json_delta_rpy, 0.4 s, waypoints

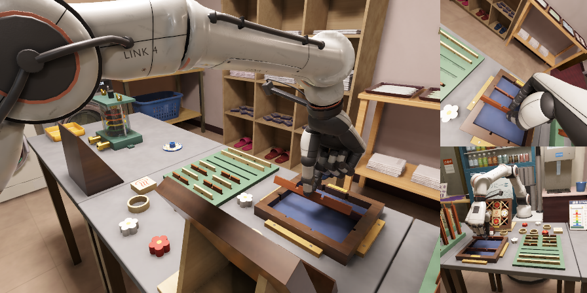R 749 -105 81, -28 0 -96, 96 -8 -28, 0, tips 21 56 176, 23 78 178, 9 64 89, -14 60 80, -31 59 72. Base. Camera 237 -324 416, 64 65 -40, 71 -71 -2

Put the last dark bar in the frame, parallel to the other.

{"arm": {"position": {"x": -3.6, "y": -18.3, "z": -20.1}, "rotation": {"roll": -0.2, "pitch": 0.3, "yaw": 0.0}, "thumb": {"thumb_x": 0.9, "thumb_y": 10.0, "thumb_z": -3.2}, "index": {"index_x": 1.7, "index_y": -10.1, "index_z": -3.5}, "middle": {"middle_x": 0.0, "middle_y": -0.1, "middle_z": -0.3}, "ring": {"ring_x": -0.4, "ring_y": 0.0, "ring_z": 0.2}, "little": {"little_x": 0.7, "little_y": -0.4, "little_z": 0.6}}, "base": {"forward": 0.1, "left": -0.1, "turn_left": 0.0}}
